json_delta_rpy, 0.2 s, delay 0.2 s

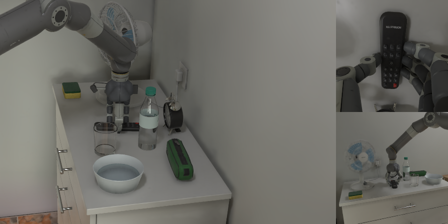R 467 -578 23, 0 0 -100, 98 -19 0, 39, tips 0 -33 175, 30 30 178, 0 30 178, -30 30 178. Camera -1303 -167 967, 85 -29 -44, -29 -96 7

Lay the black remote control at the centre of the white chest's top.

{"arm": {"position": {"x": -2.0, "y": -3.8, "z": 13.2}, "grip": 0.16}}
